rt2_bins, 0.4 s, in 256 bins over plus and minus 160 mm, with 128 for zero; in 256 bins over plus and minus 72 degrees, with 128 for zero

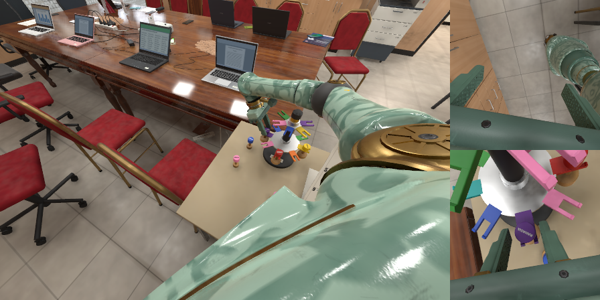R 404 -492 913, -49 -20 -85, -37 93 -1, 40. L 170 502 1313, 0 0 -100, 0 -100 0, 110. Base. Head -37 53. Camera 107 -45 1423, 49 -36 -80, -60 -80 0

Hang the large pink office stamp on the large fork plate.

0 130 155 153 128 128 128 162 128 128 128 128 128 128 0 128 128 128 128 128
